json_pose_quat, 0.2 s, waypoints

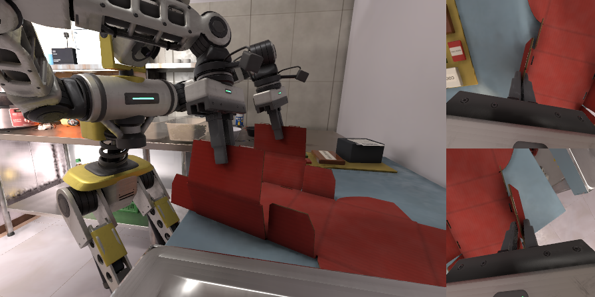R 480 -119 147, 26 -12 -96, -3 -99 12, 14. L 483 148 147, 25 12 -96, 1 -99 -13, 2. Base. Camera 677 -424 249, -53 81 -24, 83 55 1
{"right": {"position": [0.480, -0.119, 0.147], "rotation": [0.061, 0.990, -0.008, 0.131], "gripper": 0.014}, "left": {"position": [0.483, 0.148, 0.147], "rotation": [0.063, -0.990, 0.001, -0.128], "gripper": 0.002}, "base": [0.000, 0.000, 0.000]}

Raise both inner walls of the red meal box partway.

{"right": {"position": [0.481, -0.117, 0.151], "rotation": [0.062, 0.989, -0.012, 0.130], "gripper": 0.054}, "left": {"position": [0.483, 0.146, 0.150], "rotation": [0.062, -0.989, -0.003, -0.132], "gripper": 0.042}}
